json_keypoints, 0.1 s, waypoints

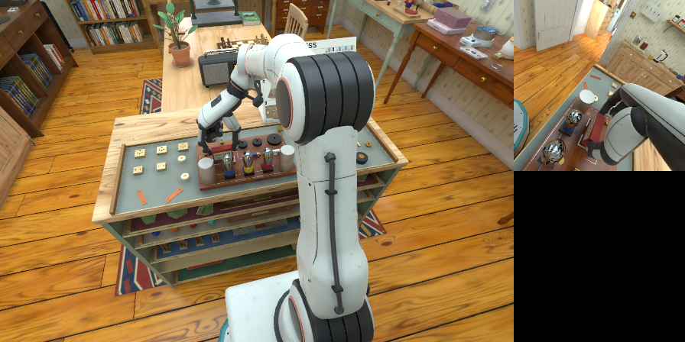R 594 126 100, -10 -4 -99, 1 100 -5, 40, tips 22 25 177, 22 109 178, 9 64 89, -15 61 80, -31 60 72. Base. Camera 16 139 673, 62 -14 -77, -23 -97 0
{"arm": {"points": [606.0, 131.3, 219.5, 593.9, 95.7, 101.6, 594.6, 156.1, 98.8], "thumb": [21.6, 24.5, 176.6], "index": [21.6, 108.8, 177.9], "middle": [8.9, 63.8, 89.0], "ring": [-14.7, 60.8, 79.6], "little": [-31.3, 59.5, 72.2]}, "base": [0.0, 0.0, 0.000]}

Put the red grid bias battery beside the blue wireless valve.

{"arm": {"points": [617.5, 136.4, 217.7, 597.4, 104.5, 101.6, 597.5, 149.2, 97.9], "thumb": [24.7, 59.6, 168.6], "index": [25.7, 71.8, 168.9], "middle": [8.9, 63.8, 88.9], "ring": [-15.0, 60.7, 79.8], "little": [-30.6, 59.5, 72.2]}, "base": [-0.7, 0.2, 0.000]}
